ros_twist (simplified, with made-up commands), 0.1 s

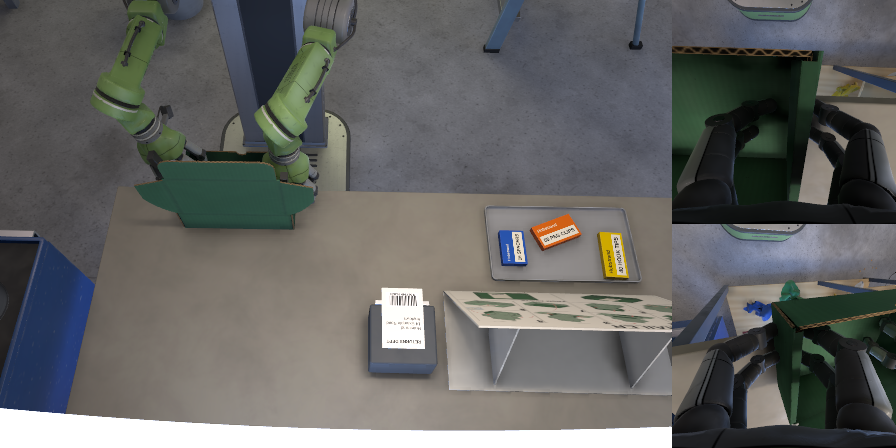R 440 -123 852, 8 31 -95, -1 95 31, 17, tips 19 -13 144, 18 20 145, -18 20 145, -18 -12 144. L 467 91 836, 2 -2 -100, 0 100 -2, 35, tips 18 35 146, 18 -16 144, -18 -39 146, -18 35 146. Base. Camera 1077 210 1898, -45 -1 -89, -2 100 0

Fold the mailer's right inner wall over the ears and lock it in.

right_twist: {linear: {x: 0.000, y: 0.000, z: 0.000}, angular: {x: 0.00, y: 0.00, z: 0.00}}
right_gripper: {position: 0.002}
right_thumb: {thumb_x: 0.000, thumb_y: 0.010, thumb_z: -0.005}
right_index: {index_x: 0.000, index_y: -0.012, index_z: -0.006}
right_middle: {middle_x: 0.000, middle_y: -0.012, middle_z: -0.016}
right_ring: {ring_x: 0.000, ring_y: 0.010, ring_z: -0.005}
left_twist: {linear: {x: 0.000, y: 0.000, z: 0.000}, angular: {x: 0.00, y: 0.00, z: 0.00}}
left_gripper: {position: 0.036}
left_thumb: {thumb_x: 0.000, thumb_y: 0.000, thumb_z: 0.000}
left_index: {index_x: 0.000, index_y: -0.075, index_z: 0.012}
left_middle: {middle_x: 0.000, middle_y: 0.011, middle_z: 0.001}
left_ring: {ring_x: 0.000, ring_y: 0.000, ring_z: 0.000}
cmd_vel: {linear: {x: 0.000, y: 0.000}, angular: {z: 0.00}}
